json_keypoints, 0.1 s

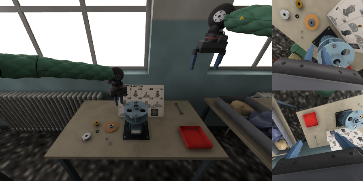R 663 -345 541, 0 0 -100, 0 100 0, 110. L 716 116 272, 0 0 -100, 54 -84 0, 26. Base. Head 0 30. Camera 153 -1 705, 86 0 -51, 0 -100 0
{"right": {"points": [663.7, -344.9, 661.1, 663.4, -409.9, 541.1, 663.4, -279.9, 541.1]}, "left": {"points": [716.0, 115.7, 392.1, 728.3, 96.8, 272.0, 703.2, 135.7, 272.2]}, "base": [0.0, 0.0, 0.000], "head": [0.001, 0.525]}

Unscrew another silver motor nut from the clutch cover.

{"right": {"points": [663.7, -345.8, 660.7, 663.5, -410.8, 540.7, 663.5, -280.8, 540.7]}, "left": {"points": [749.1, 74.9, 386.7, 754.5, 53.1, 266.5, 743.2, 98.0, 266.8]}, "base": [-0.1, 0.0, 0.000], "head": [-0.002, 0.526]}
